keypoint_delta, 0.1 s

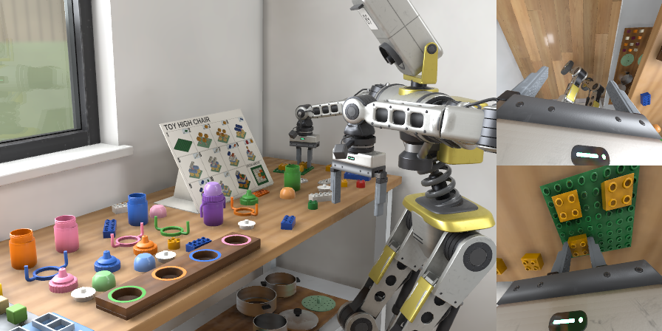R 223 522 2223, 0 100 0, -90 0 43, 31. L 238 373 1201, 0 100 0, -64 0 77, 110. Base. Camera 545, 0 23 97, 100 0 0

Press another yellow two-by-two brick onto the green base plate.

R500506500472500513528500487 L499500501501499500501499500 B500500500
